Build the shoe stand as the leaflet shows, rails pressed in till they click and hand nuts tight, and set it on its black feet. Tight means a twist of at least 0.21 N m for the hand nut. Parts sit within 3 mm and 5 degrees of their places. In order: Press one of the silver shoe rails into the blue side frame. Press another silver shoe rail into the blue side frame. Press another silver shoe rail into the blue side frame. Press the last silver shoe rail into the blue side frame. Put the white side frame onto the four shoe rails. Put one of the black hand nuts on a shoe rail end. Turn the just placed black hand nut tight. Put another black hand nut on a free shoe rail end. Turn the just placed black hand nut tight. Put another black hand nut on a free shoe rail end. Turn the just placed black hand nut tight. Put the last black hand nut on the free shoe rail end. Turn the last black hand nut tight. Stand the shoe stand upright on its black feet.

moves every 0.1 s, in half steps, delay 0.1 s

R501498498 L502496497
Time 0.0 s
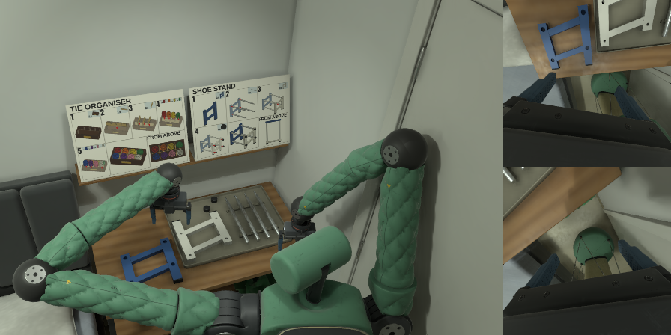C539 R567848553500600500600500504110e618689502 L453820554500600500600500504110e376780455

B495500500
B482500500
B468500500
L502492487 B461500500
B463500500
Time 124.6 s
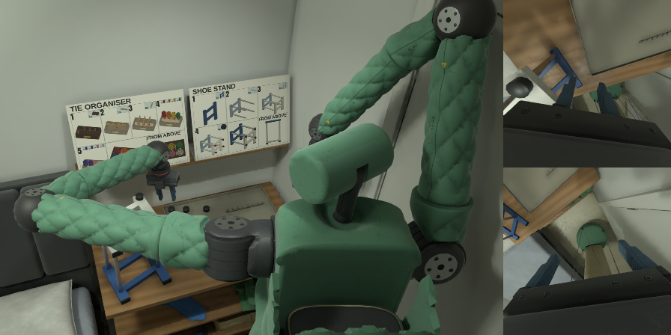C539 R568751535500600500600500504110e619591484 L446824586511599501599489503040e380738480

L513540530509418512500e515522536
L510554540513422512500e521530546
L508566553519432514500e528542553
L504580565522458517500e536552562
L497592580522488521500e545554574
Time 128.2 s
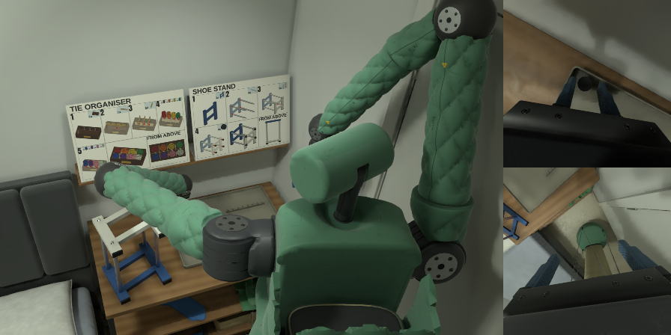C539 R568751535500600500600500504110e619591483 L439886641474590535579500561040e415755532

L502522497
L502516497
L502508497
hold
hold
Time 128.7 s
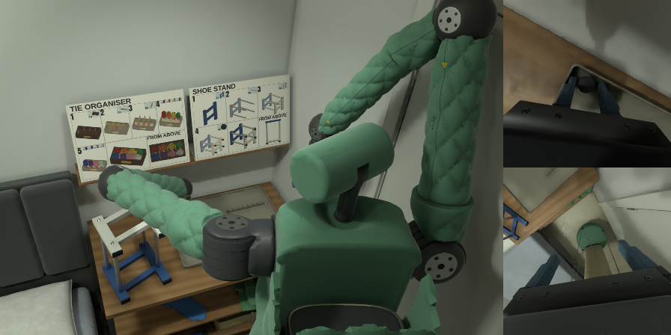C539 R568751535500600500600500504110e619591483 L439890640474590535579500561040e417758532

L502496497500500500460
hold
hold
hold
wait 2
L502490497e513500512
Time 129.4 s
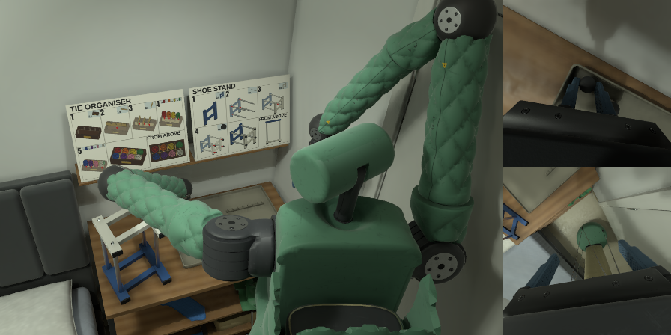C539 R568751535500600500600500504110e619591483 L440890640474590535579500561029e417758532

L502482497
L506466492
L510450480
L519432462500500497500
L526420442501498496500e457458468
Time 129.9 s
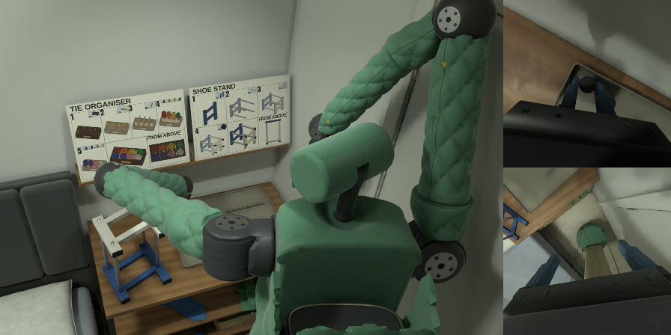C539 R568751535500600500600500504110e619591483 L441882637474590535579500561029e410751528

L527410428502496494500e450452457
L525404419500498493500e445450446
L522398414499498492500e446454439
L515398409499498492500e446454432
L509400407499498494500
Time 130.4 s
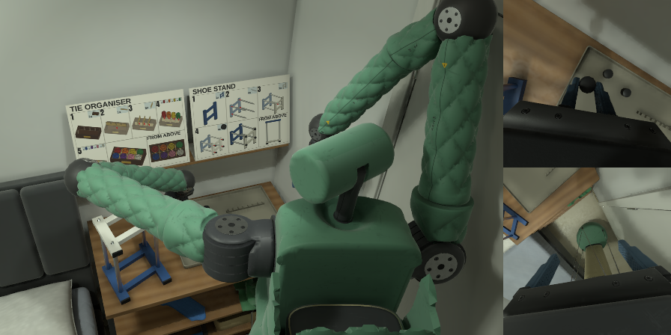C539 R568751534500600500600500504110e619591483 L447857617479591535578494562029e394736511

L503398405501498496500
L496400402500498497500
L490402400498498496500e453464402
L484404398e458466399
L478410399e461476388
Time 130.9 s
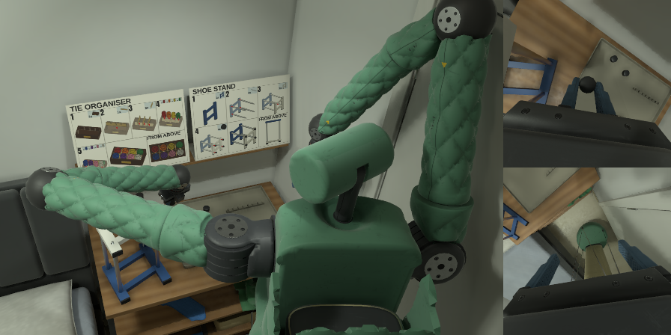C539 R568751535500600500600500504110e619591484 L446831591482592535577491563029e379726483

L468414396e465484376
L459416394499500502500e471484368
L452424394499500504500
L448430396499502504500
L441440396498502506500
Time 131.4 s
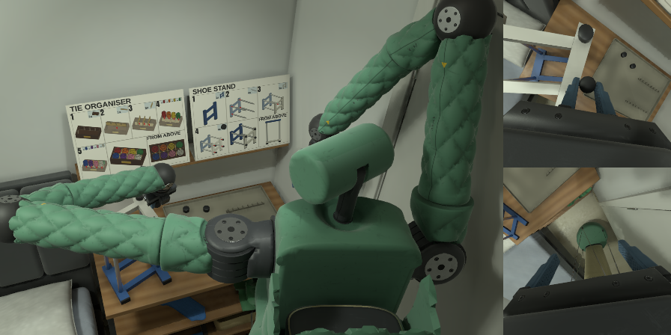C539 R568751535500600500600500504110e619591484 L435809564481592535577492563029e372723444

L433448395500502507500e506506345
L426462395498502509500e516514342
L424478401498502509500
L426502412498502509500
L435524429498502506500
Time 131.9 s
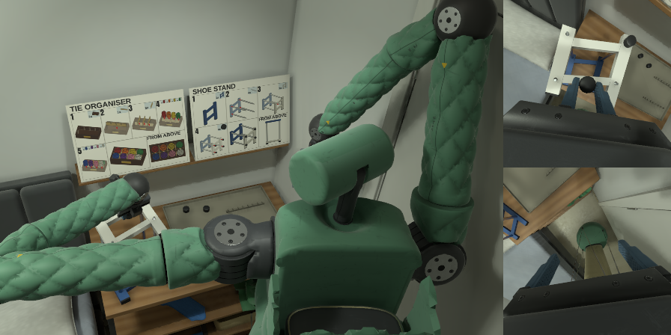C539 R568751534500600500600500504110e619591485 L415800536475590535579498561029e377725402

L459538454499502504500
L478540476e508502483
L493528492
L501514496
hold
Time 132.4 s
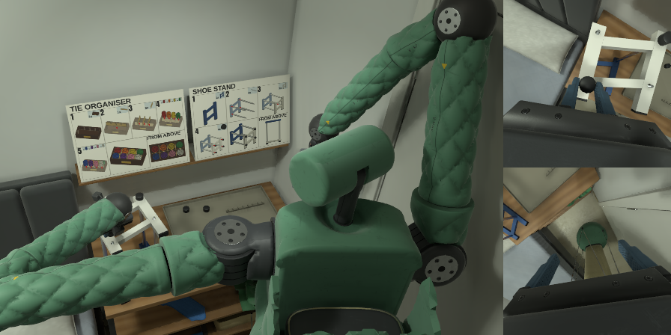C539 R568751535500600500600500504110e619591485 L406809528474590535580500560029e379724395

L504498495
L502496497
hold
hold
hold
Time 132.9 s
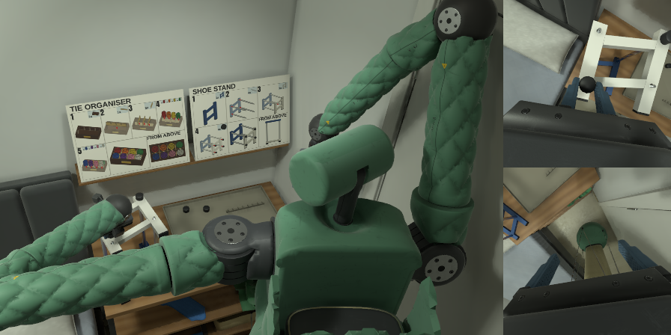C539 R568751534500600500600500504110e619591485 L406809527474590535580500560029e379724395

L503498500
L504498501
hold
hold
L502496497
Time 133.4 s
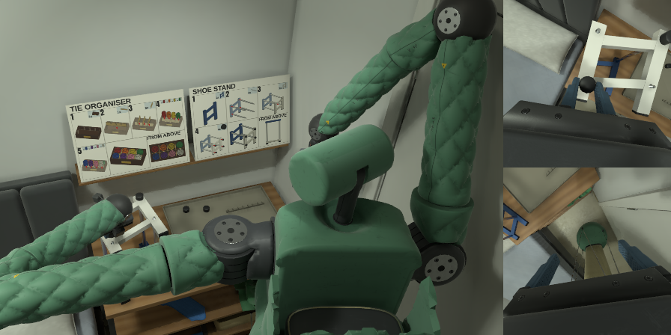C539 R568751535500600500600500504110e619591485 L406810528474590535580500560029e379724395

hold
hold
hold
hold
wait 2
L502498497
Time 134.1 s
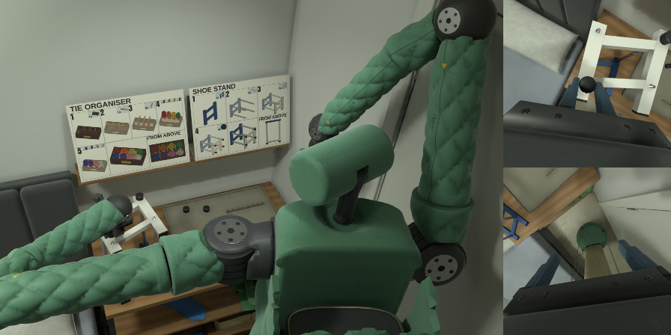C539 R568751535500600500600500504110e619591485 L406810528474590535580500560029e379724395

L502504497
L502508497497500500500
L502508497
L501508498
L501508498
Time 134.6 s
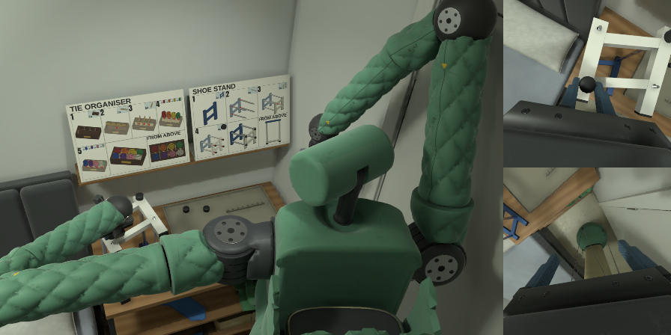C539 R568751535500600500600500504110e619591485 L406812528474590534580501560029e378724397

L502508497
L502508497
L502506497
L502506497
L501506498498500499500
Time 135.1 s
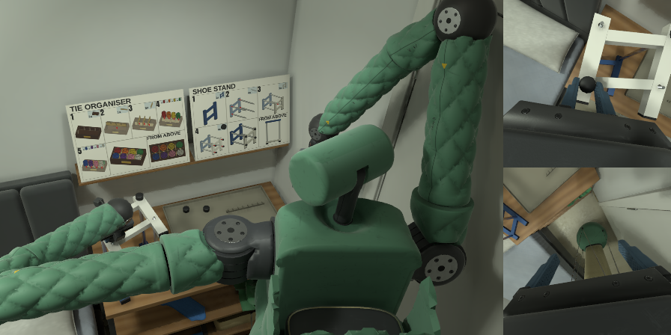C539 R568751535500600500600500504110e619591485 L406815528474590534580501560029e378724398

L503506500
L504506498
L504506498
L502506497
L502506497
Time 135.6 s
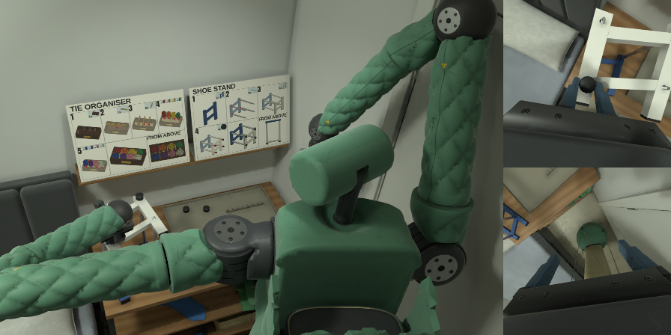C539 R568751535500600500600500504110e619591485 L406818528474591533580501560029e377723400

L502506497
L501506498
hold
L501496498
hold
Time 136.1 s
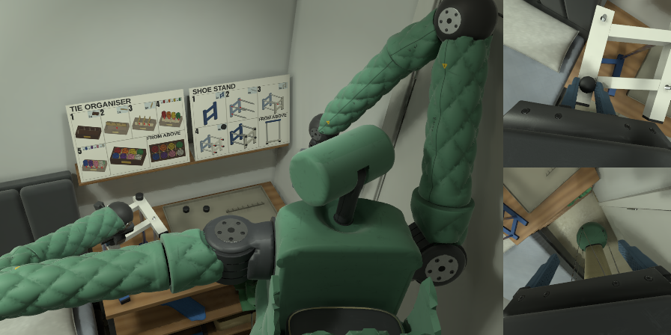C539 R568751535500600500600500504110e619591485 L406819528474591533580501560029e377723400

hold
hold
hold
hold
L504496498500500500511
hold
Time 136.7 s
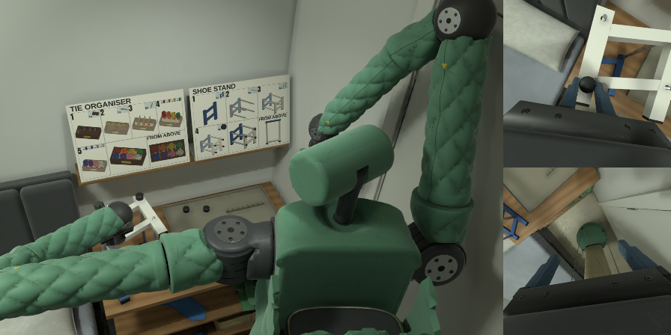C539 R568751535500600500600500504110e619591485 L406819528474591533580501560029e377723400

hold
hold
hold
L501498498495500496500
L501500498487500490500
L501500498479500484500
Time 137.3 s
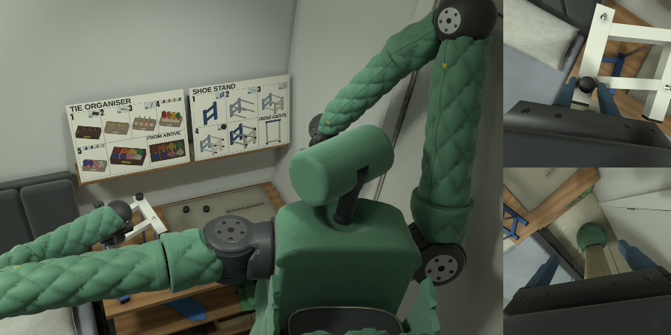C539 R568751535500600500600500504110e619591485 L406819528477593529580501560040e377723402

L501498498476500482500
L501498498474500481500
L502498497473500480500
L504496498477498480500
L503494500480498483500
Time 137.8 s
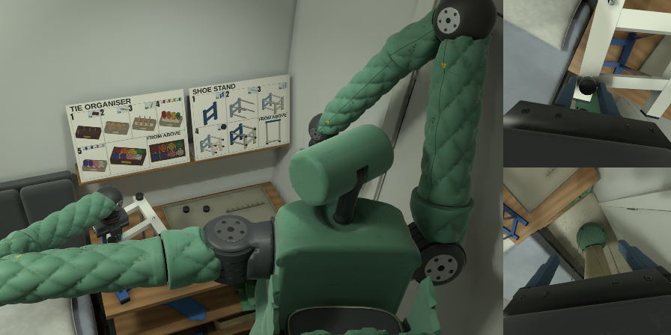C539 R568751535500600500600500504110e619591484 L406820528495600506580500560040e375722410

L502496497486476489500
L502496497494442495500e497504518
L502496497500420500500
L502496497502414501500e499504504
L502498497500412500500
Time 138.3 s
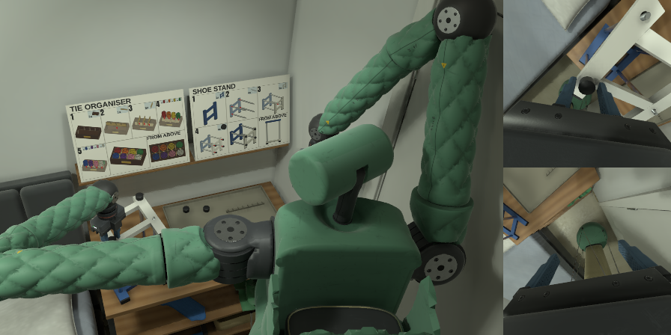C539 R568751535500600500600500504110e619591484 L406819528500600500538500593040e374723413

L501496498500412500500
L503496500500412500500e500506507
L504498498500414500500
L503496500500414500500
L502496497500414500460e500504507
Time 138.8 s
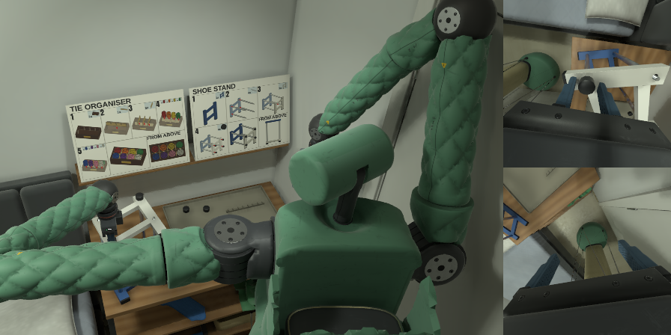C539 R568751535500600500600500504110e619591485 L406819528501600499457501590040e374723413

L502496497502436501500
L502496497502470501500
hold
hold
hold
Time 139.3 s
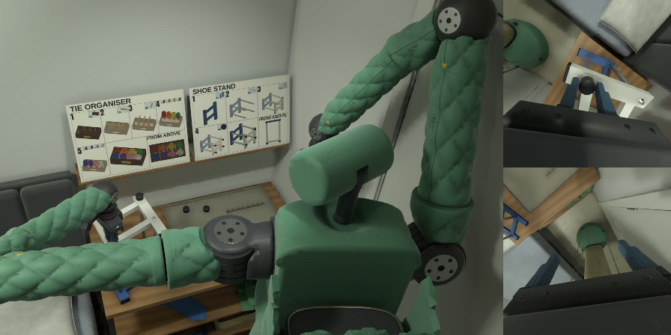C539 R568751535500600500600500504110e619591484 L406819528500600500432500574029e374724412

hold
hold
hold
L503498500500508500500
L503498500500546500500
L504498498500586500500e498500506
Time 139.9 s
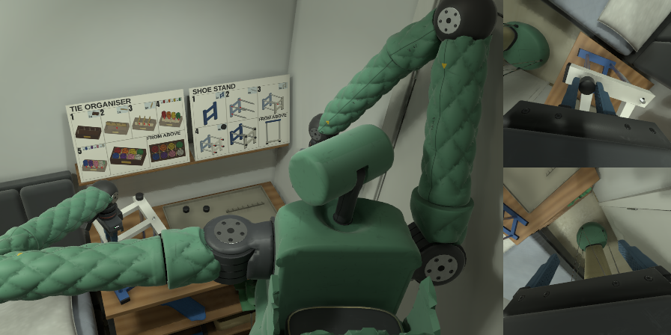C539 R568751535500600500600500504110e619591485 L406819528500600500444500583029e374724413

L502498497500606500500
L502498497500608500500
L504498498500606500500e498500509
L504498498500606500500
L502498497500606500500
